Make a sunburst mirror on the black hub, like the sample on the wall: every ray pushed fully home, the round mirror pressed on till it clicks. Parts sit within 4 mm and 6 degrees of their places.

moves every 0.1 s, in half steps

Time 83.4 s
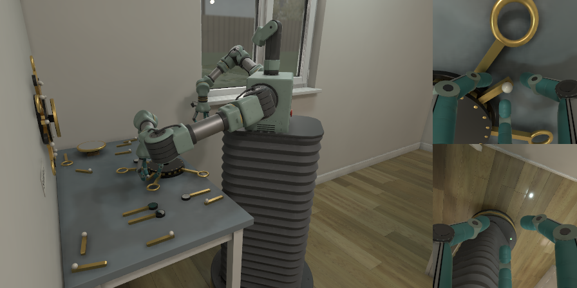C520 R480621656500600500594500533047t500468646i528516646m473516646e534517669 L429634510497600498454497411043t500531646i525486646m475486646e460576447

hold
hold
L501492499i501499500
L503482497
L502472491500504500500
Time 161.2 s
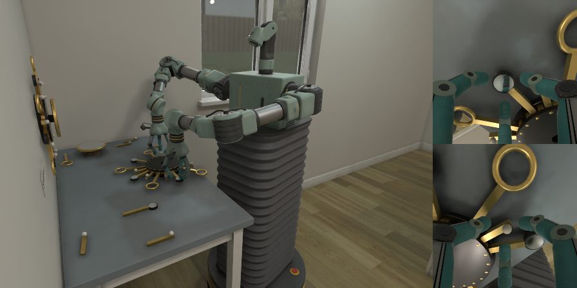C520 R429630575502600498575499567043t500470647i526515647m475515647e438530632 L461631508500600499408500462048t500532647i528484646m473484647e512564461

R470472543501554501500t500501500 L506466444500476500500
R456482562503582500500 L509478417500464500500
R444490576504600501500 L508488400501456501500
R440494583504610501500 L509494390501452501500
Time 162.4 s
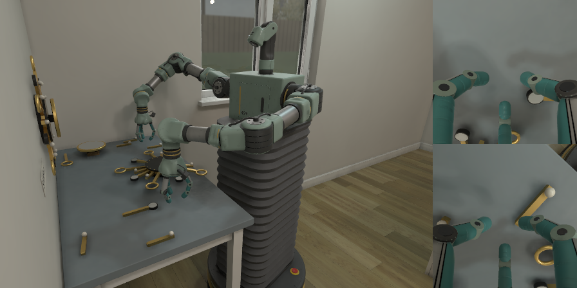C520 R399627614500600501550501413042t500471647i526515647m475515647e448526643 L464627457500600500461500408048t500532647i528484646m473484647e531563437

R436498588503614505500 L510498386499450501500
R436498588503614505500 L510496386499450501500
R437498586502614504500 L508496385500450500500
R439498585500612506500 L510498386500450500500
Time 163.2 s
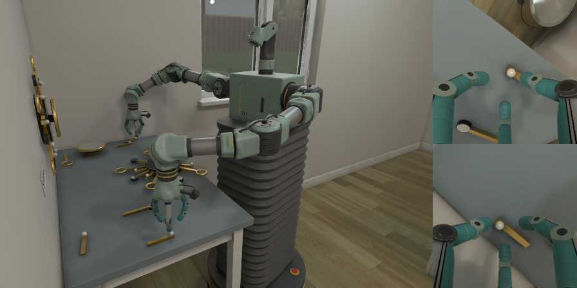C520 R379629639498600503439502421042t500471647i526515647m475515647e444539643 L466629423500600500512501401048t500532647i528484646m473484647e537564433

R493514517 L504518480500490500500
R499510507 L504512493
L503506500
hold
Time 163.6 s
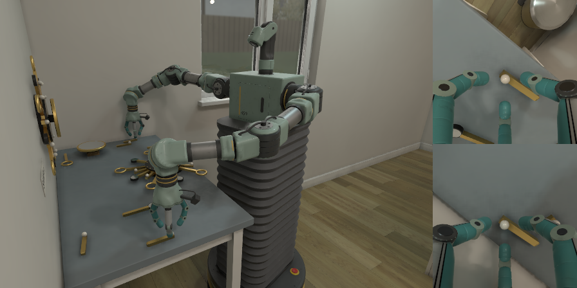C520 R378632641498600504434501425042t500471647i526515647m475515647e444543643 L466631421500600501515501401048t500532647i528484646m473484647e536565434

R506496500
hold
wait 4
R508494499 L506496502
hold
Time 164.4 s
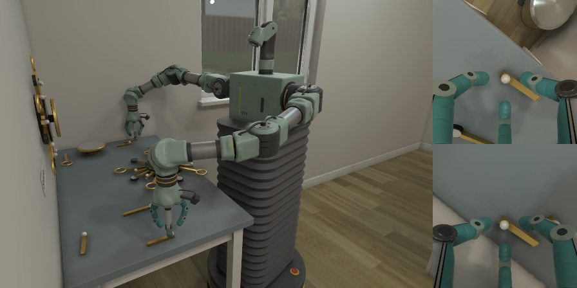C520 R378631641497600504434501425042t500471647i526515647m475515647e444542643 L466631421500600501514501401048t500532647i528484646m473484647e536565434

hold
R506496500
hold
hold
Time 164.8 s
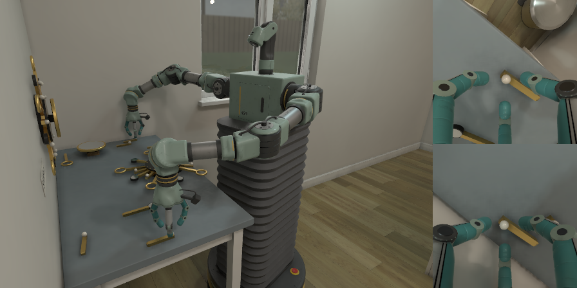C520 R378631640497600504434501425042t500471647i526515647m475515647e444542643 L467631421500600501514501401048t500532647i528484646m473484647e536565434

R506510502t500504500i496498500m504498500 L504510498t500496500i497502500m504502500
R506522502t500505500i495497500m505497500 L507522495t500495500
R507530504t500505500 L510530495497502500500t500495500i497502500m504502500
R504524504t500505500i495497500m505497500 L508526497t500495500i497502500m504503500
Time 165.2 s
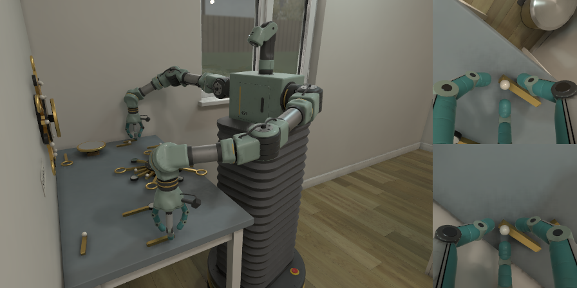C520 R378635641497600504434501425032t500476647i521512647m479512647e444545643 L467635420500600500514500401040t500527646i525486646m476486647e536567434

R506514502t500505500i495497500m505497500 L506516500t500495500i497502500m504503500
Rt500505500i495497500m505497500 L503506500500500500500t500495500i497502500m504503500
R506498500500500500500t500505500i495497500m505497500 Lt500495500i497502500m505502500
Rt500505500i495497500m505497500 Lt500495500i497502500m505502500
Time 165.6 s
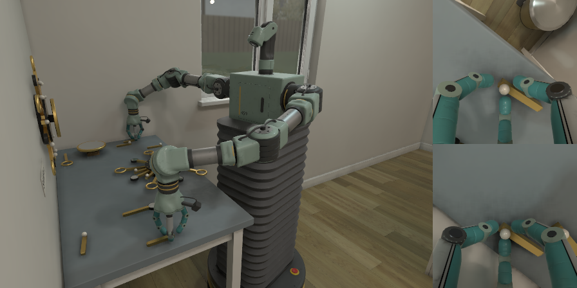C520 R378637641498600504434502425019t500482647i516509647m485509647e443546643 L467637420500600500514500401029t500521647i522488646m481489647e536568435

Rt500505500i495497500m505497500 Lt500495500i497502500m505502500
Rt500505500i495497500m505497500 Lt500495500i497502500m505503500
Rt500505500i495497500m506497500 Lt500495500i496502500m505503500
Rt500502499i496498498m504498498 L504498501t500495500m505503500
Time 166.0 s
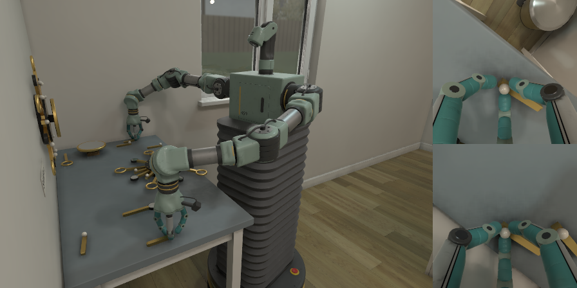C520 R378637641498600504434502425011t500486647i512507648m488507648e443547643 L467637420500600500514500401018t500514647i518490646m487492647e536568435

R507488501t500508496i489494493m511494493 Lt500495500i496502501m505503500
R506480500t500513492i482490487m518490487 Lt500495500m505503500
R506468500t500515492i480489487m519489487 Lt500500499i496502500m500501500
R506462500i481489488 L504496501t500501499i495503499
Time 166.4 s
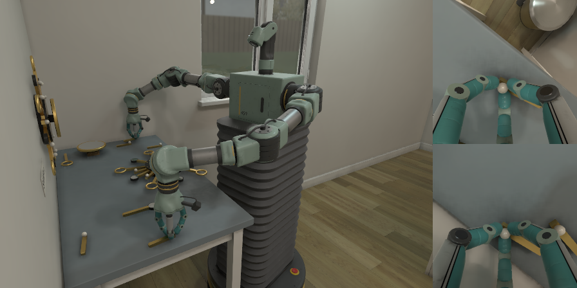C520 R378634641498600504434502425008t500488646i511506646m490506646e443545643 L467636420500600500514500401013t500513647i515491647m489493648e536568435

R508456494500496500500 L504486501t500496498i496502498m505504497
R510452485500488500500 L504472501t500490496i491505495m513507493
R519456463499472499500m518490488 L505452510500502500500t500486494i488507492m517509490
R529468440499456499500 L504442525500508500500i487508493m516509491
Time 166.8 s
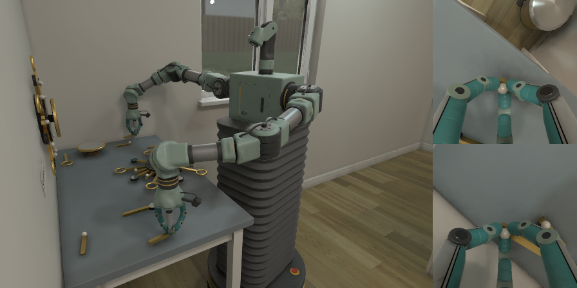C520 R379627637498600504441502419008t500488646i511506646m490506646e444538643 L467632421500600500513500401009t500510646i514492646m490494647e537566434

R537480415499440499500 L507446559500522500500t500489495m515509491
R539490404499432499500 L509458596500534500500
R542494398499428499500 L512478628500546500500i487508493
R542496398499426499500 L513488648500552500500
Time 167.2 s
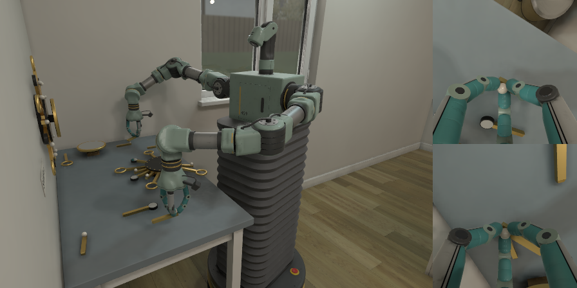C520 R385626622497600502475502403008t500488646i511506646m490506646e445533642 L468626436500600499494499400009t500510646i514492646m491494647e539562432

R543496397497426500500 L514496656501556499500t500488494i485509492m516510490
R543496397497426500500 L514498659501558499500t500487493i484510491m517511489e472512523
R543496397497426500500 L513498661501558499500t500486493i483510490m518512488
R542496398497426500500 L513498661503558500500
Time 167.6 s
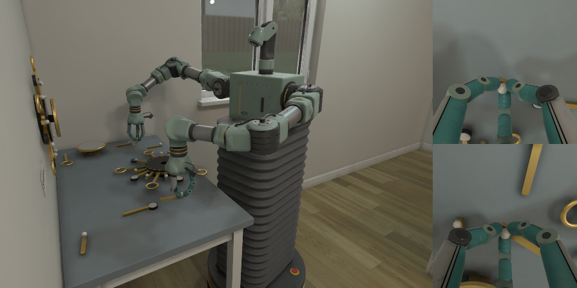C520 R392626604497600500518501402008t500488646i511506646m490506646e444532641 L470626463500600499462499408009t500510646i513492646m491494647e535563434

R542496398499426501500 L513498661501556501500
R543496397499426501500 L514498659501556499500m519511488
R543494397499426501500 L514498659500556500500
R542496398499426501500 L513498658501558499500
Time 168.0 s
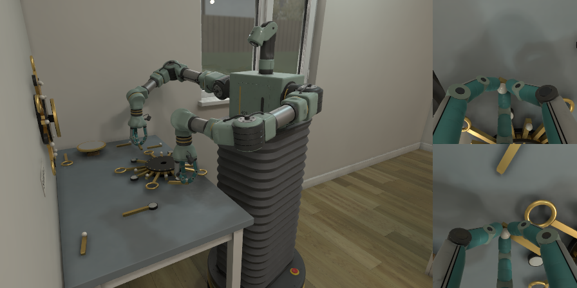C520 R398626587497600499558501418008t500488646i511506646m490506646e441536638 L471626489500600499434499425009t500510646i513492646m491494647e526564442

R541498403499428501500 L514502654500556500500
R538504408497434503500 L513508642501552499500
R532516424497448503500 L511518614501540501500
R524528446497462500500 L509528580501528501500
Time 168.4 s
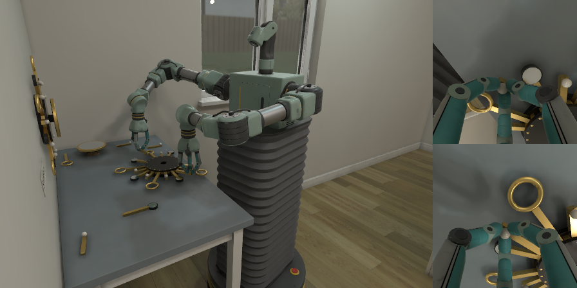C520 R403628573496600497583502444008t500488646i511506646m490506646e436534630 L473628512500600499416500446009t500510646i513492646m491494647e515564455

R515532471 L505532542501516501500
R509528487 L504530520
R505516497499498501500
hold
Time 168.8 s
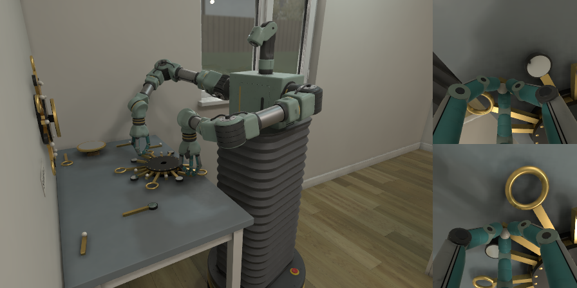C520 R404633570497600496586501449008t500488646i511506646m490506646e433534625 L473633516500600500413500451009t500510646i513492646m491494647e514567459

L503500500
hold
hold
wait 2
R499498501 L501498499
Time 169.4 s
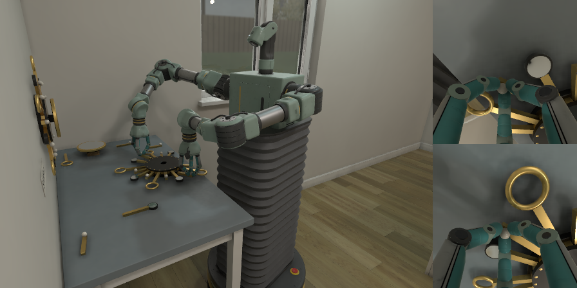C520 R404633570496600496586501449008t500488646i511506646m490506646e433534625 L473633516500600500413500451009t500510646i513492646m491494647e514568459

hold
hold
hold
hold
R506496500500502500500 L501496501504510501500
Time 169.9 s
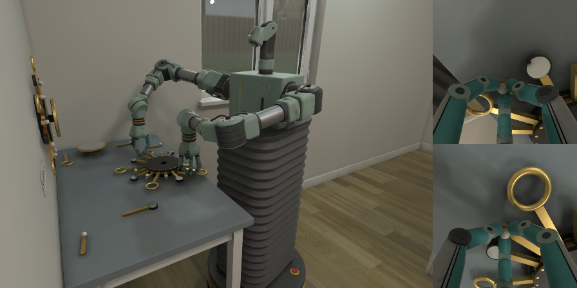C520 R404633570496600496586501449008t500488646i511506646m490506646e433534625 L473633516500600500413500451009t500510646i513492646m491494647e514568459

R508496497 L497494503507518501500
R510496495501504499500t500514492m518491489 L496494504510520501500
R510496495 L496494504507514501500
R508498497503504500500 L496496504
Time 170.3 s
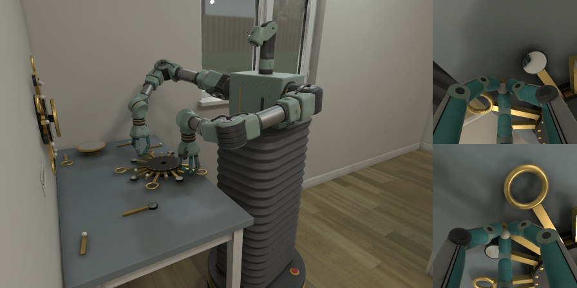C520 R405633569497600497585501448008t500488646i511506646m490506646e433534624 L472633516500600504409502459009t500510646i513492646m491494647e514568458

R510498498503504500500 L496498504t499487493i484511490m519512487
R512500495 L493502507
R514502493500502500500 L493504507
R514504493 L495506509
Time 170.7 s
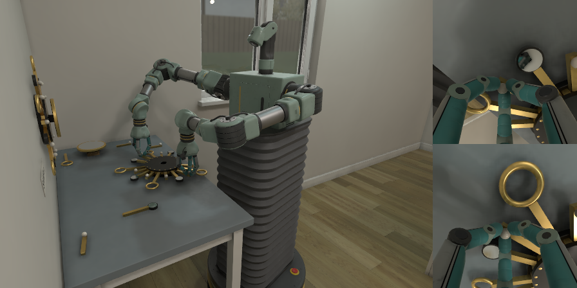C520 R406633569497600498584501446008t500488646i511506646m490506646e432533622 L471633517500600505408502460009t500510646i514492646m491494647e514568459

R511504494 L496504507
R511500494 L493502507t499486492i483511489
R514498493 L489498512t499486492i481512488m519512486
R516496490 L484496515t499486492
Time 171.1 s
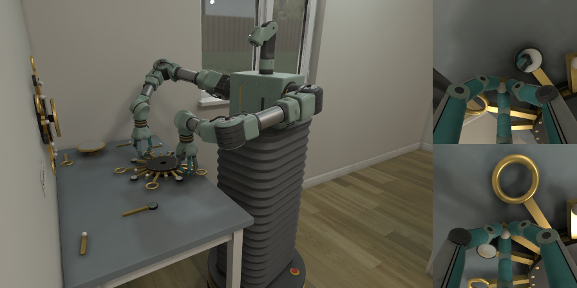C520 R408634567497600498584501446008t500488646i511506646m490506646e432534622 L470634518500600505409502460009t500509646i515492647m492494647e513569460

R522494487 L480494520
R525494484 L477494520m518513487
R525494484 L480494520
R525496484 L481496518
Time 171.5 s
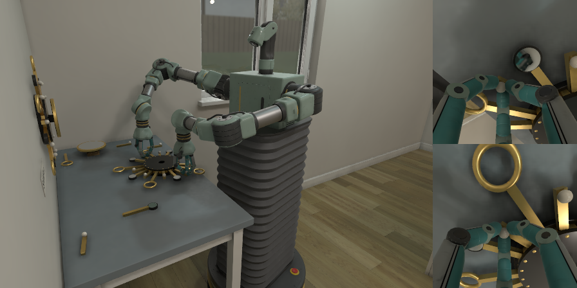C520 R410634565496600498584502446008t500485647i511504646m490504646e431533620 L467634520501600504409502459009t500509645i517491647m494493646e511568464

R525496484i481493489m517494490 L481496518i478512487m517513487
Ri483495490m516496491 L481496518
R519498490i482494489m517494489
hold
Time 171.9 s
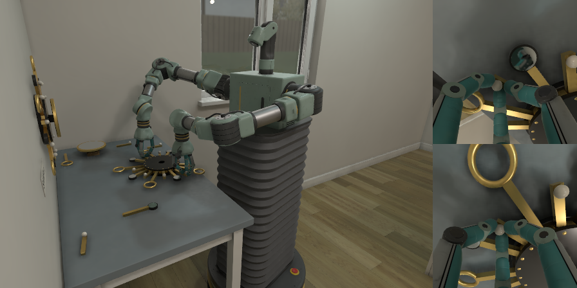C520 R411634564496600499584503446010t500480648i510501645m491500645e431532619 L466634521502600503409503459013t500507645i521488648m498490645e510568466

hold
hold
L498496509
L502496504
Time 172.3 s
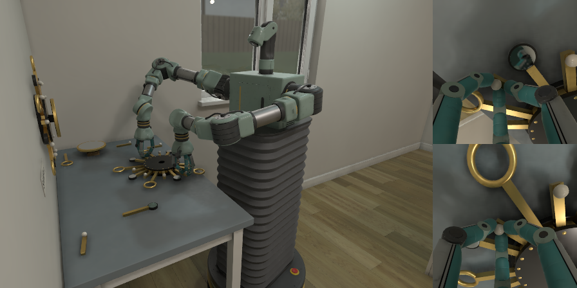C520 R411634564495600499584503446011t500479649i510500645m491500645e431532619 L466634521502600503409503459013t500507645i522488648m498490645e510568466

L503496503
hold
hold
hold
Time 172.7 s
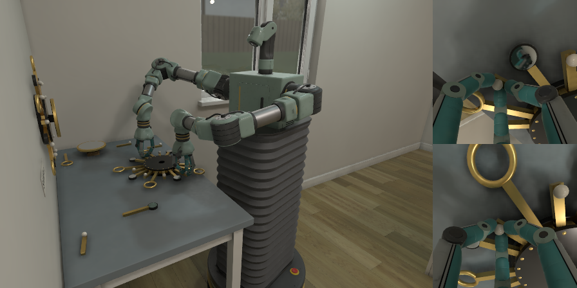C520 R411634564496600498584503446011t500479648i510500645m491500645e431532619 L466634521501600504409502459012t500508645i521489648m497491645e510568464

L504490504499498504500
L509486502496496507500
L506486505495496506500
L501492508
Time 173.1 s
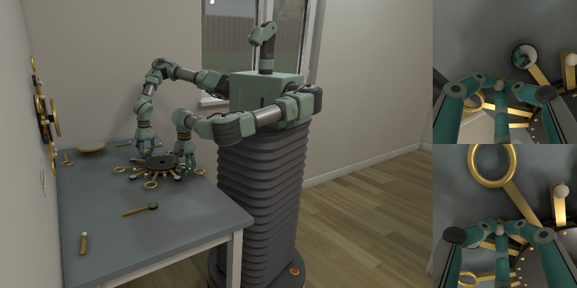C520 R412634564496600498584502446010t500479648i510501645m491500645e431532619 L467633520499600502410500457011t500509646i520491647m496492646e511567464

L494498510
L489502512
L487504515
L485504516
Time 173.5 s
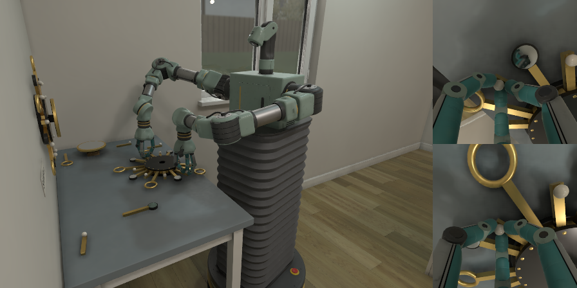C520 R412634564496600498584503446011t500479648i510501645m491500645e431532619 L467633521499600500410500456011t500508646i521490648m497491645e510567465

L484502518
L481498521
L475494526
L469492529
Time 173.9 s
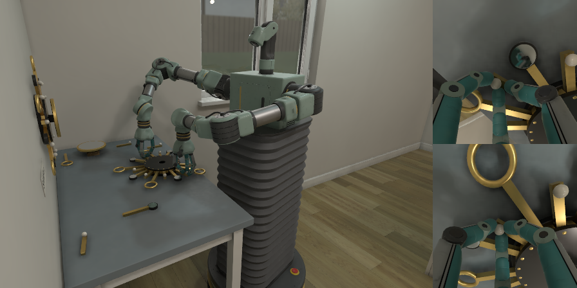C520 R412634564496600499584503446011t500479648i510500645m491500645e431532619 L466634522500600500410500456015t500508645i524488649m500489644e509567467

L467492532
L467494532i466518484m505511494e488510532
L471496527m503510495
L473496524i457522482
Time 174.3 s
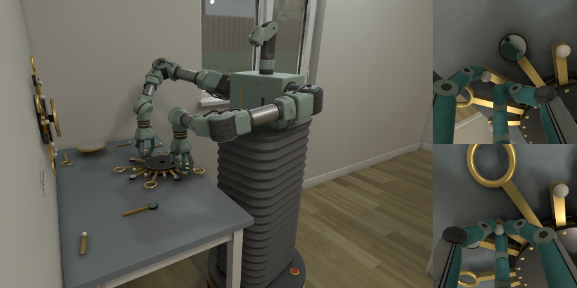C520 R412634564496600499584503446011t500479649i510500645m491500645e431532619 L463633525501600500410501456022t500504643i539480652m506495639e507567471

L477496520
hold
Li451526481
Lt500492495i452526481m502509496
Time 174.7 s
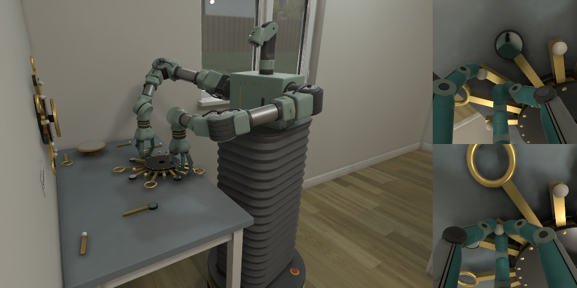C520 R411634564495600499584503446011t500479649i510500645m491500645e431532619 L462633525501600500410501456024t500504643i543478652m506495639e506567472

R501498501500500500500 L503498500500500500500t500498499i460521488m494505502
Lt500503502i467517492m489501505
Lt500503502
hold
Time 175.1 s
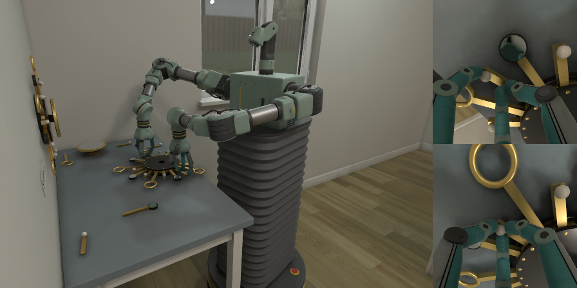C520 R411634565495600499584504446010t500481648i510502646m491502645e431532619 L463633524503600499410502456021t500508646i538480652m500495643e506567472

R507498498
Rt500520490i482493488m518493488 L495492506t500501500i472514493m495500502
L495476506t500508501i478511494m489497503
L495460506t500519501i486506495m479491503
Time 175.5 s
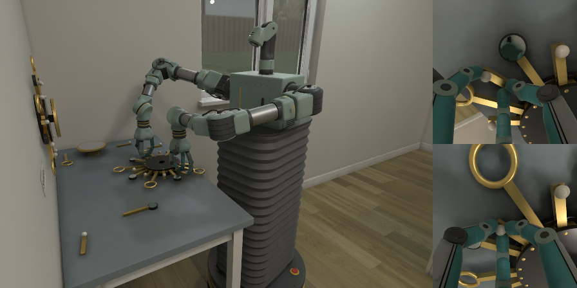C520 R411634565495600499584503446010t500481648i511502646m491502645e431532619 L462632524503600499410502456027t500513646i537480651m493494645e506567472

L496448507t500522501i491504495m477489502
L498450506t500517500i490504495m482491501
L500466503i490504495
L501480501i490504496
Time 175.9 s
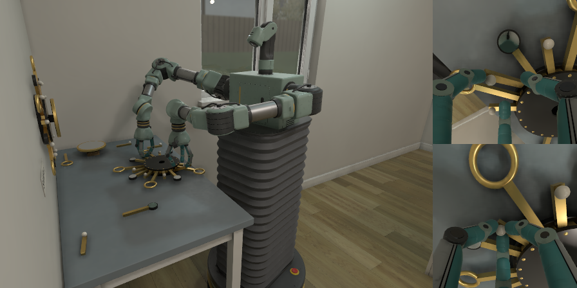C520 R411634565495600499584503446010t500481648i511503645m491502645e431532619 L462625525502600499410501456051t500533647i531482646m472484647e506561472

Li491504497
hold
hold
Li494503499
hold
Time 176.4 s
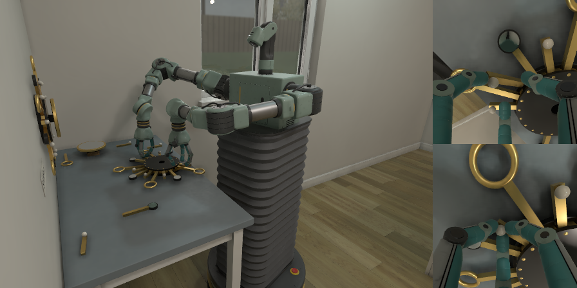C520 R411634565495600499584503446010t500481648i511502645m491502645e431532619 L462625525502600500410501456050t500533647i529483645m472484647e506561471

Li494503500
hold
hold
Li494503500
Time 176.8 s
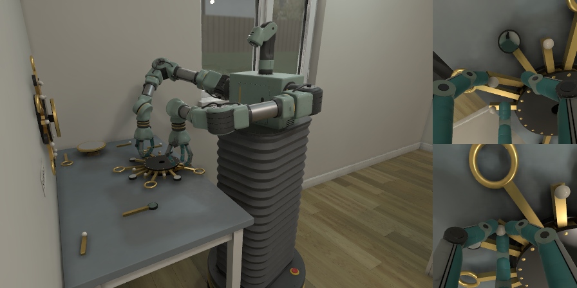C520 R411634565495600499584503446010t500481648i511502645m491502645e431532619 L462625525502600500410501456050t500533647i529483646m472484647e506561471

Lt500495500i499501500m505503500
L503500500i501500500
L504502498t500495500
L508504497t500495500m505503500
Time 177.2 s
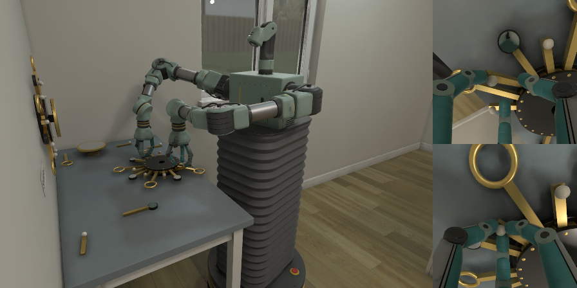C520 R411634565495600499584503446010t500481648i511502645m491502645e431532619 L462625525501600500410501456045t500528647i531482647m476486647e506561471

L514504493t500495500i499500500m505503500
L515506492t500495500
L516506490501498501500t500495500m505503500
Rt500519491i482492488m518493487 L516508490t500495500m505503500
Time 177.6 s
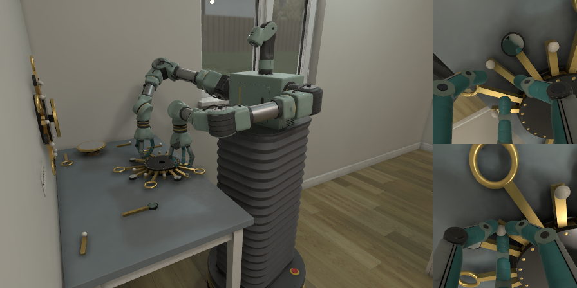C520 R411634564495600499584503446010t500481648i511503646m491502645e431532619 L464626524501600500410501456036t500521647i530482647m481489647e507562469

L516510490t500495500m505503500
L516512490499498501500t500495500m505503500
L515514489t500495500m505503500
L515514489t500495500m505503500
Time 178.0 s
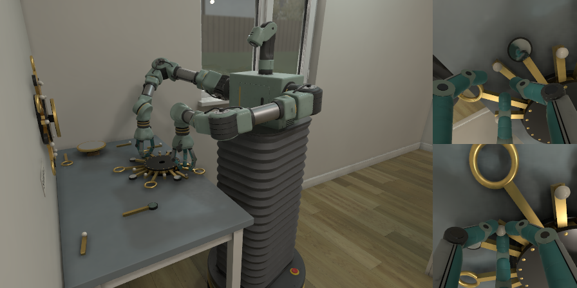C520 R411634564495600499584503446010t500481648i510503645m491502645e431532619 L466629522500600500411500455028t500515647i530482647m487493647e508564467

L515514492500498500500t500495500m505503500
L515514492t500495500m505503500
L515514492501498501500t500495500m505503500
L512514492t500495500m505503500
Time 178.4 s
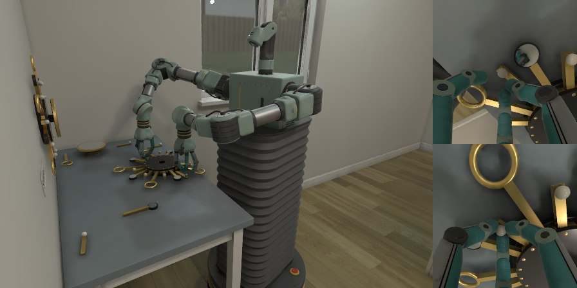C520 R411634564495600499584503446010t500481648i510503645m491502645e431532619 L468632521500600500411500454019t500509647i530482647m493496647e510566465

L511514494t500495500m505503499
L508512497t500498499i497502499m504502498
L507510498500498500500t500496497i493504498m506504496
L504508498t500498499i496503500m502502499
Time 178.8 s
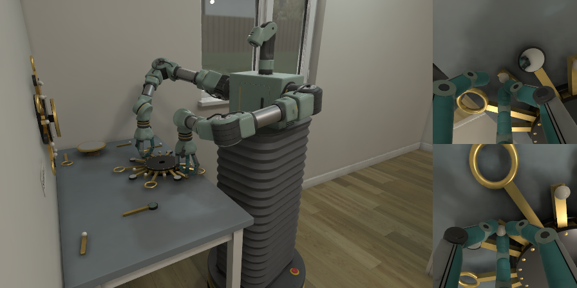C520 R411634564495600499584503446010t500481648i510503645m491502645e431532619 L468634520500600500411500454014t500507646i526485646m495496647e511568464

L504506498t500499500i497502501
L504504498t500501500i498501501
Li496502500
Li495502500
